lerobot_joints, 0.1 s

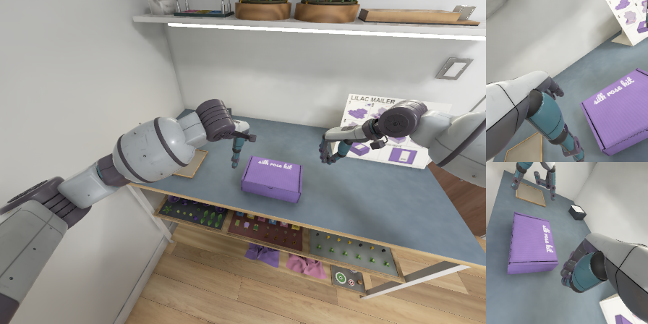R joints 86 72 -68 111 82 -52 -2, 675 -322 984, 0 0 -100, 77 63 0, 0, tips 21 52 153, 30 66 155, 5 64 154. L joints 80 35 -61 116 35 -82 51, 714 12 997, 10 -3 -99, -95 29 -11, 86, tips 22 14 152, 22 -130 153, 8 -55 93. Torso joints 481. Base. Head 0 45. Camera 197 1 1447, 71 0 -71, 0 -100 0
{"right_j1.pos": 86.2, "right_j2.pos": 71.7, "right_j3.pos": -68.4, "right_j4.pos": 111.1, "right_j5.pos": 82.1, "right_j6.pos": -52.3, "right_j7.pos": -1.9, "right_grip.pos": 0, "right_thumb_x.pos": 20.7, "right_thumb_y.pos": 51.6, "right_thumb_z.pos": 152.7, "right_index_x.pos": 29.8, "right_index_y.pos": 66.2, "right_index_z.pos": 154.5, "right_middle_x.pos": 5.5, "right_middle_y.pos": 64.5, "right_middle_z.pos": 153.9, "left_j1.pos": 79.7, "left_j2.pos": 34.7, "left_j3.pos": -60.7, "left_j4.pos": 115.7, "left_j5.pos": 34.8, "left_j6.pos": -81.6, "left_j7.pos": 50.5, "left_grip.pos": 72, "left_thumb_x.pos": 21.6, "left_thumb_y.pos": 14.0, "left_thumb_z.pos": 151.8, "left_index_x.pos": 21.5, "left_index_y.pos": -129.8, "left_index_z.pos": 152.7, "left_middle_x.pos": 8.2, "left_middle_y.pos": -54.6, "left_middle_z.pos": 93.2, "t1.pos": 481.0, "forward.pos": 0.0, "left.pos": 0.0, "turn_left.pos": 0.0, "pan.pos": 0.1, "tilt.pos": 44.9}

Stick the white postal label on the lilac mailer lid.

{"right_j1.pos": 86.2, "right_j2.pos": 71.7, "right_j3.pos": -68.4, "right_j4.pos": 111.1, "right_j5.pos": 82.1, "right_j6.pos": -52.4, "right_j7.pos": -1.9, "right_grip.pos": 0, "right_thumb_x.pos": 21.7, "right_thumb_y.pos": 53.7, "right_thumb_z.pos": 152.3, "right_index_x.pos": 29.8, "right_index_y.pos": 63.7, "right_index_z.pos": 153.7, "right_middle_x.pos": 5.4, "right_middle_y.pos": 64.2, "right_middle_z.pos": 154.2, "left_j1.pos": 79.7, "left_j2.pos": 34.7, "left_j3.pos": -60.6, "left_j4.pos": 115.6, "left_j5.pos": 34.8, "left_j6.pos": -81.4, "left_j7.pos": 50.4, "left_grip.pos": 72, "left_thumb_x.pos": 21.6, "left_thumb_y.pos": 13.1, "left_thumb_z.pos": 152.4, "left_index_x.pos": 21.5, "left_index_y.pos": -128.8, "left_index_z.pos": 153.2, "left_middle_x.pos": 8.4, "left_middle_y.pos": -54.5, "left_middle_z.pos": 93.3, "t1.pos": 481.0, "forward.pos": 0.1, "left.pos": 0.2, "turn_left.pos": 0.0, "pan.pos": 0.0, "tilt.pos": 44.9}
